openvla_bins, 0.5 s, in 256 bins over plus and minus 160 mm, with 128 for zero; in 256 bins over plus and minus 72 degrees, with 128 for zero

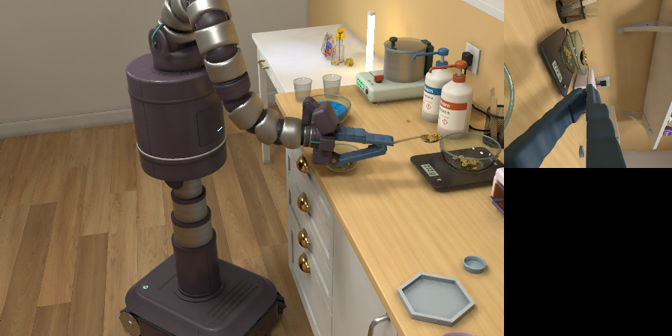R 340 -63 1516, 99 11 -7, 6 -86 -52, 3. Camera 831, -5 -87 -50

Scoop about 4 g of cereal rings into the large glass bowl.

182 123 115 102 125 133 0
